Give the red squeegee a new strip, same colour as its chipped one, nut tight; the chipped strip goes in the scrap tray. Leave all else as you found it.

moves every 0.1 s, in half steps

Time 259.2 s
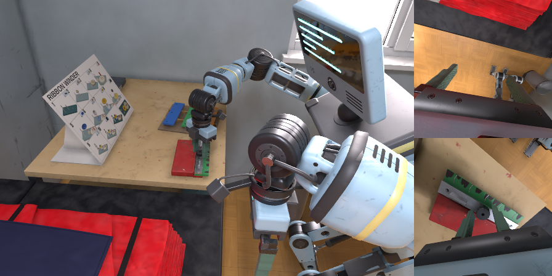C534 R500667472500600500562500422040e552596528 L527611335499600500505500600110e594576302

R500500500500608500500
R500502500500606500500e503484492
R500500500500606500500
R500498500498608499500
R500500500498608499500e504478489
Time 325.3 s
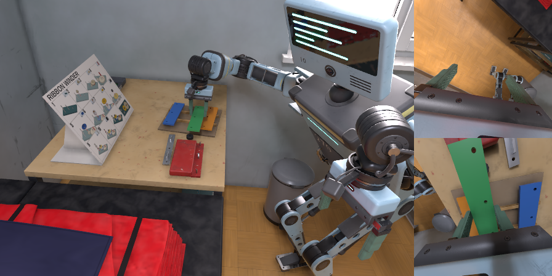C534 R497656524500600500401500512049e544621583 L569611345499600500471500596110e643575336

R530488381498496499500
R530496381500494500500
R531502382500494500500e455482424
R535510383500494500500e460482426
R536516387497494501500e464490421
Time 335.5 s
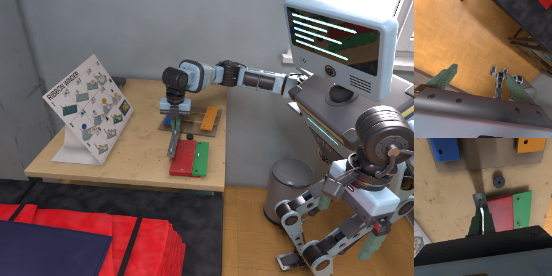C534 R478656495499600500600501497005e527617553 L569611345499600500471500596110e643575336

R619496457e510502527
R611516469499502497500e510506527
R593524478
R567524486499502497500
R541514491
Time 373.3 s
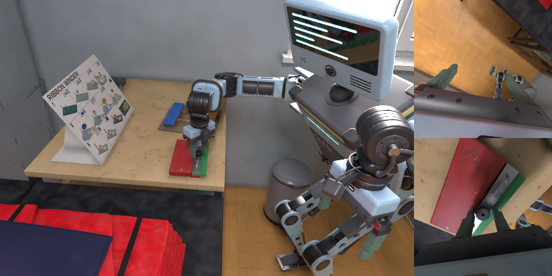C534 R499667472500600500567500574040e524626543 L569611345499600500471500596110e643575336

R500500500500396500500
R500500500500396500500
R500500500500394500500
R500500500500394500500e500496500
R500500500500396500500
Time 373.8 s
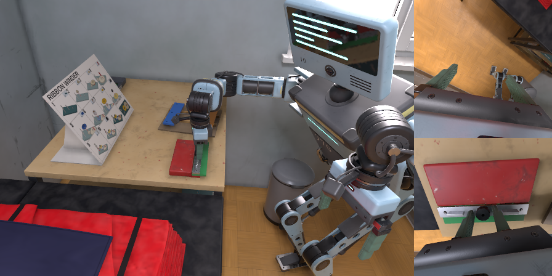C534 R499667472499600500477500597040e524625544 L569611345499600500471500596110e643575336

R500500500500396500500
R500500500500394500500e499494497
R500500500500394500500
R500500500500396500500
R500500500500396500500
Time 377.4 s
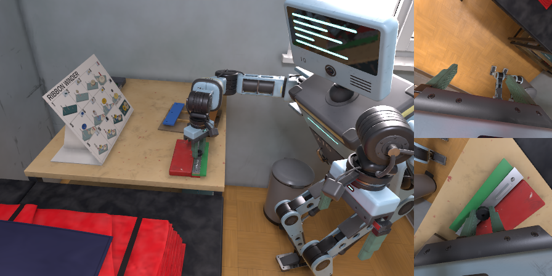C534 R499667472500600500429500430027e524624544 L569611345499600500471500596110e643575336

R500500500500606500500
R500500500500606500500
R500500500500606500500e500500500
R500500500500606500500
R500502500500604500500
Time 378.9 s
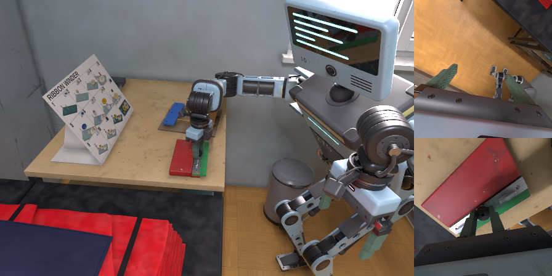C534 R499667472499600500554500584028e524626544 L569611345499600500471500596110e643575336

R500520500498604499500
R500520500501606498500e501510503
R500520500501608498500e501506503
R500520500501602498500
R500520500501566498500
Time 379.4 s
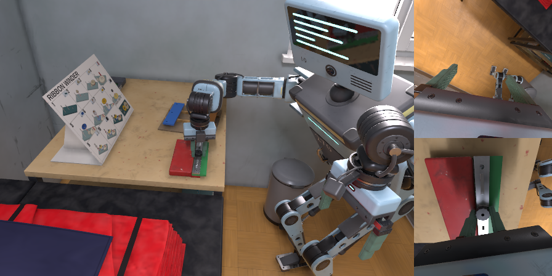C534 R499668472499600500600501510029e524627543 L569611345499600500471500596110e643575336

R499518502501528498500
hold
hold
R501518504501516498500
R501518504501528498500
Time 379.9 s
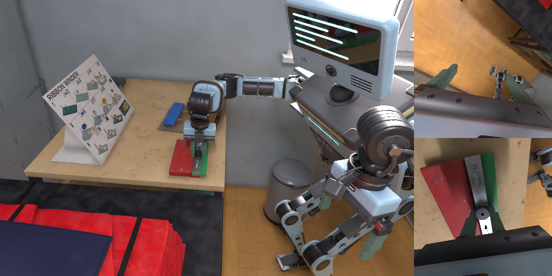C534 R499668471498600500600502497028e524628543 L569611344499600500471500596110e643575336

R501518504501524496500
hold
hold
R500512506501500498500
R500504506501500498515
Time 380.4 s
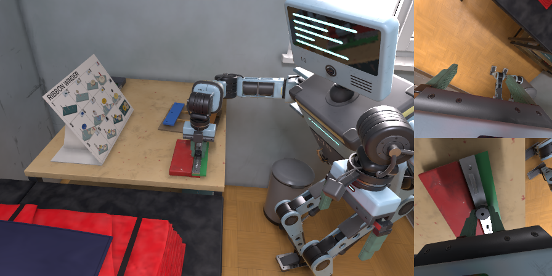C534 R498668471499600500600501491028e524628543 L569611344499600500471500596110e643575336

R500500506
R501498504499498497500
hold
hold
hold
R500490500
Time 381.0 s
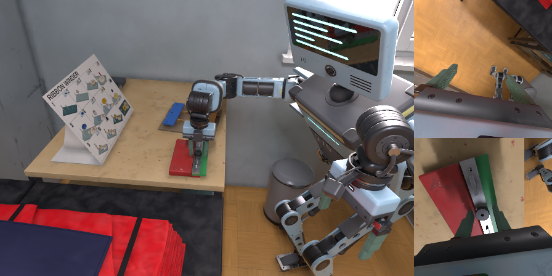C534 R499667472500600500600500492043e524628544 L569611345499600500471500596110e643575336

R500476500
R500460500e496474492
R502446501500498500538e498456499
R516434514500486500500e503434516
R535428532500472500500e513416541
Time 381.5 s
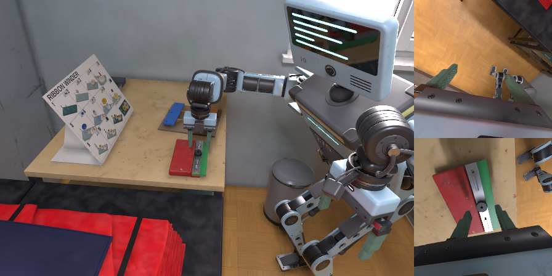C534 R500656473500600500600500496061e524618545 L569611344499600500471500596110e643575336

R564432542500466500500e522418557
R585444543500466500500e529430561 Le500500500
R585458536500470500500e526454552
R572468530501474498500e519476536
R550478520501480498500
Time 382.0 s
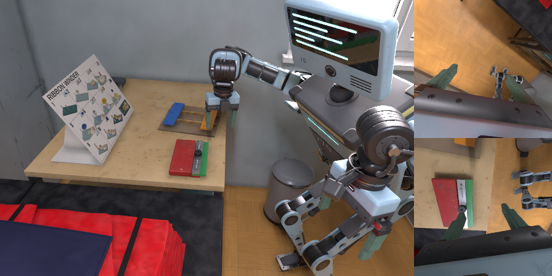C534 R519642483499600500597501525081e531603558 L569611345499600500471500596110e643575336

R530486511501486498500
R513496505501492498500
hold
R500500500500500500500
hold
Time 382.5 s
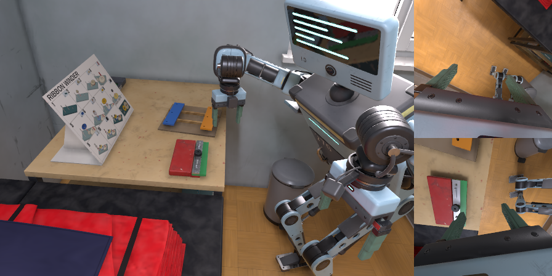C534 R523640485500600500595500531081e531602560 L569611345499600500471500596110e643575336

hold
hold
hold
hold
hold
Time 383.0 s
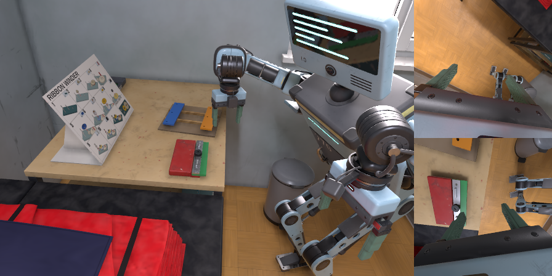C534 R523640485500600500595500531081e531602560 L569611345499600500471500596110e643575336

done
